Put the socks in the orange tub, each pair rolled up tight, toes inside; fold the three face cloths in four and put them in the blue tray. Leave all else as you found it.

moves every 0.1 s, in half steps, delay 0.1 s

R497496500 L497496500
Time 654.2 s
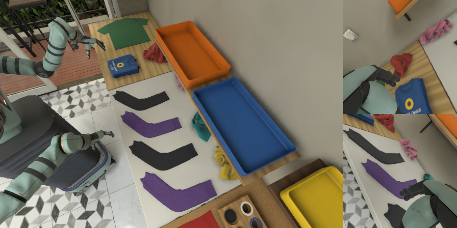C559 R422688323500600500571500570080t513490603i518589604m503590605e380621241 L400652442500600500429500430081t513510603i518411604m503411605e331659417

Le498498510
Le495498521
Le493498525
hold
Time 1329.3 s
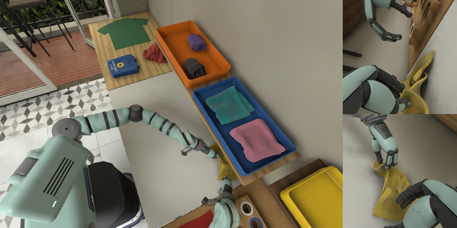C559 R567706277507599512550486585044t513511605i518567605m503568605e510674191 L564712315553583516429534562000t514466604i520452605m504453604e459677358

R512514525503530506500
R513514523501530504500i500499500
R512514525501530504500
R506516522501528504500
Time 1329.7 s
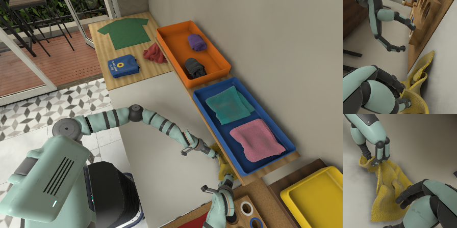C559 R570710282506599512569487571043t513512605i518567605m503567605e512675198 L564712315553583516429534562000t514466604i520452605m504453604e459677358

R504518516500524503500
R502520514500522503500
R502520514500522503500
R502520514500522503500
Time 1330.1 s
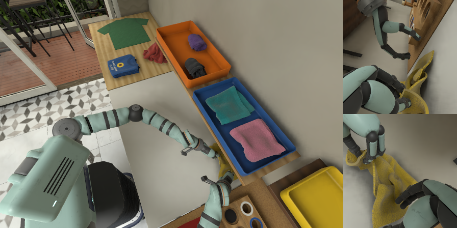C559 R572714286505599512582489557042t513512605i518566605m503567605e513677203 L564712315553583516429534562000t514466604i520452605m504453604e459677358

R502520514500522503500
R504520513500524503500
R501520513500522503500
R498516507500512503500
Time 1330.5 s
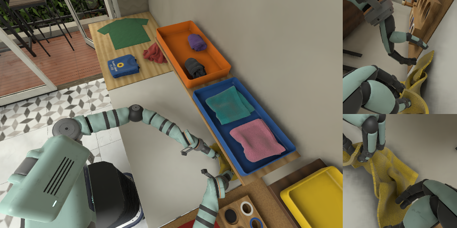C559 R574720289504599511591492541042t513512605i518566605m503567605e513680209 L564712315553583516429534562000t514466604i520452605m504453604e459677358

R497512503
R497512500
R499512499
R497510500
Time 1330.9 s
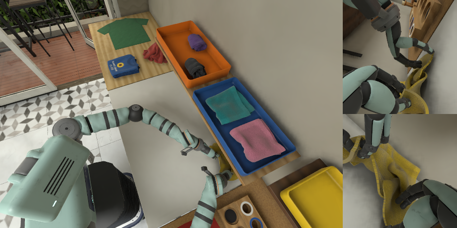C559 R574724290503599511593493536042t513512605i518566605m503567605e512682212 L563712315553583516429534562000t514466604i520452605m504453604e459677358

R497508500
R497504500
hold
hold
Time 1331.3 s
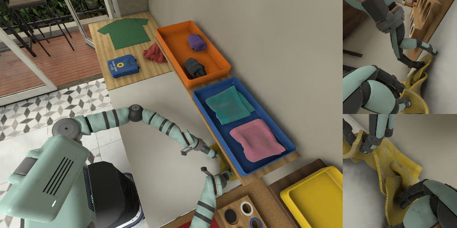C559 R574725290503599511593493536042t513512605i518566605m503567605e512683212 L563712315554583516429534562000t514466604i520452605m504453604e459676358

R501504501t500503500i500497500m500497500
R504504502i500498500m500499500
R504504502500500497500t501512498i500494499m500497499
R504504502t501516498i500492499m500496499
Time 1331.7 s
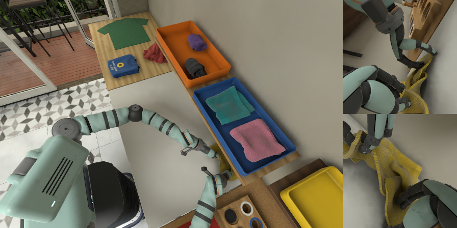C559 R574725290503599511593493536041t513511605i518565605m503565605e512682213 L563712315553583516429534562000t514466604i520452605m504453604e459677358

R504504502502500496500t501521496i500488498m500494499
R503502503t501519495i500488497m500493499
R501500501502500496500t501515495i500489497m500492499
R501498501502500496500t501510497i500492498m500493500
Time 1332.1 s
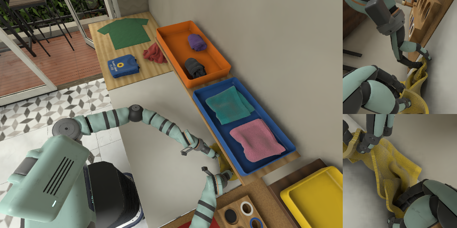C559 R576726291505599511593491536013t514531601i518554603m504559603e512683213 L564712315553583516429534562000t514466604i520452605m504453604e459677358

R501498501502500496500i500493499m500495500
R501498501502500496500t500507498i499493499m500495500
R501498501502500496500t500508497i499492498
R501498501502500496500t500509497i499491498m500495500
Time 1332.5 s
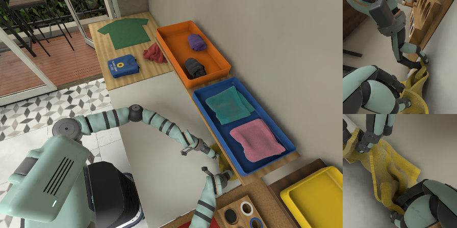C559 R577726291509599512592487536003t514536601i518550603m504552603e512683213 L563712315553583516429534562000t514466604i520452605m504453604e459677358

Rt501510496i500491497
R497498500501500499500t501511496i500490496m500496499
R497500500t501512496i500489496m500495499
hold
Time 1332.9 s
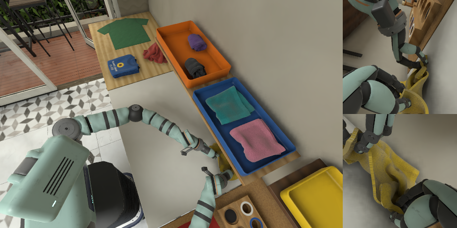C559 R577726291511599513592485536002t514535601i518549604m503550604e512684213 L563712315553583516429534562000t514466604i520452605m504453604e459677358

hold
Rt500513495i499488496m501495499
R500500500m501494498
R500498500i499487495
R500498500t501514494m500494498
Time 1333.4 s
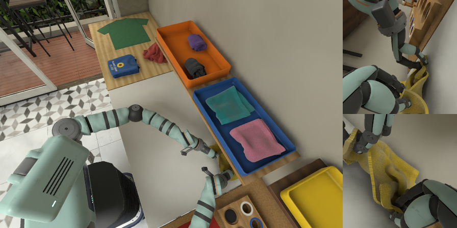C559 R578726292511598514592485536001t515535602i518549605m504549604e512684213 L563712315553583516429534562000t514466604i520452605m504453604e459677358

Ri499487495
hold
hold
R496488498500496500500 L486492502499500501500
R493476498501492499500 L471488504499502501500
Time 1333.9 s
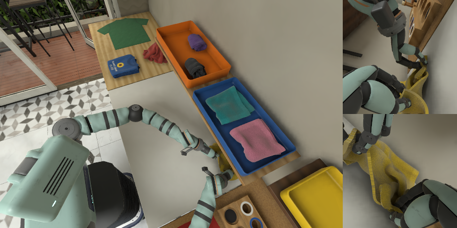C559 R578726292511598514592485536001t514535602i518549605m504549604e512684213 L563712315553583516429534562000t514466604i520452605m504453604e459677358

R490468498502492496500 L467488506500504503500
R487464498502490496500i499486495e505482487 L464486505498504504500
R475462496500486497500 L443480503500504506500
R463460495499482496500m500494498 L422476501501508507500
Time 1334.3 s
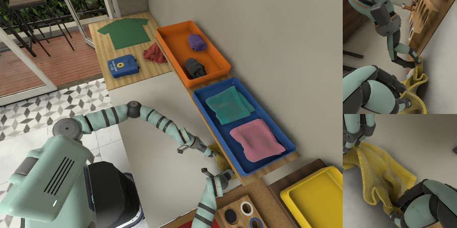C559 R576720291512598515589483542001t514535602i517549605m504548604e512681210 L557710316552584515429533563000t514466604i520452605m504453604e456676364

R458458495499480496500t501515493i500486494 L412474499502510509500
R456458497500478497500t501516493 L409472499501510510500
R458460498500478497500 L412472499501508510500
R462464497499480496500 L418476499502508509500
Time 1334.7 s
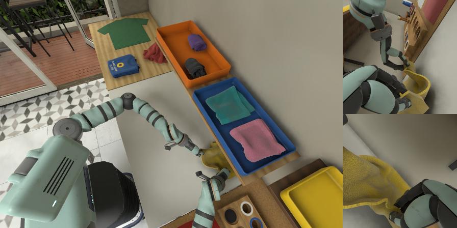C559 R568712290513598516581480555001t515535603i517549605m503548604e512677202 L540705316548587512432528568000t514466604i520452605m504454604e447673375

R476476497499488499500 L448486499501506507500
L480494499
hold
hold
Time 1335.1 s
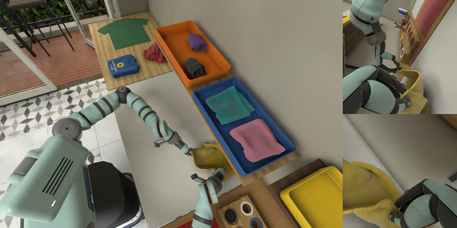C559 R563707290513598517575479562001t515535603i517549605m503548605e512675199 L528702316545588511433525570000t514466604i520452605m504454604e442669381

hold
R496494498
hold
hold
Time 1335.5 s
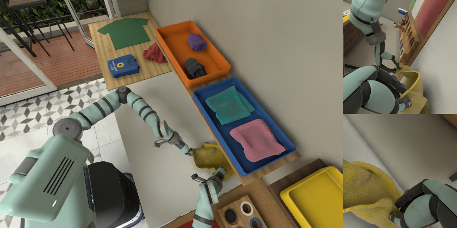C559 R563707290513598517576479562001t515535603i517549605m503548605e512675199 L528702316545589511433525570000t514466604i520452605m504454604e442669381

hold
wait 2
R470482506497488500500 L457486491501504504500
R444468510494476500500 L416476482501508510500
R433460512494470500500 L402472478501510510500
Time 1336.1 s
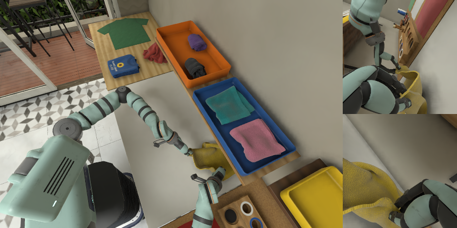C559 R561706291512598517573480565001t515535603i517549605m503547605e512674198 L525701316544589511434523571000t514466604i520452605m504454604e441668382

R432462511494470500500 L401472477502510511500
R433464512496470501500 L402474478501510513500
R436464513496470501500 L402476478499510514500e471458518
R436464513493470501500 L402474478501510513500
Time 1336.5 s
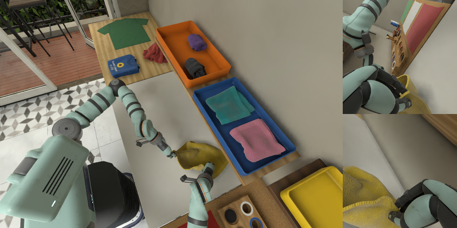C559 R547698293509598515557482580001t516535603i517549605m503547604e513670196 L504696311538592509438518576000t514466604i520452605m504454604e434661387

R439464510493472501500 L408476479501510513500
R460476507 L443484487
R486490502500494500500 L479492495
hold
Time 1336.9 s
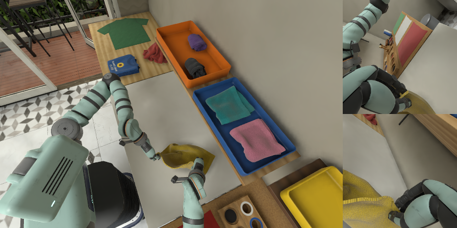C559 R535692296506599512542486590000t516535603i517549605m503547604e513665197 L486692308531595508441513580000t514466604i520452605m504454604e429654390

hold
hold
hold
R496496498
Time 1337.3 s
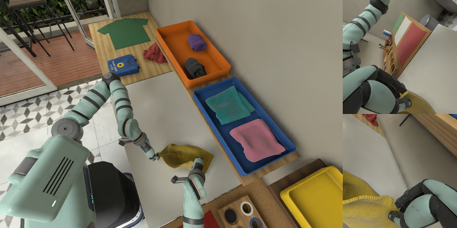C559 R535692296506599513541486590000t516535603i517549605m503547604e513666197 L486692308531595508441513580000t514466604i520452605m504454604e429653390

L497496497
hold
hold
hold
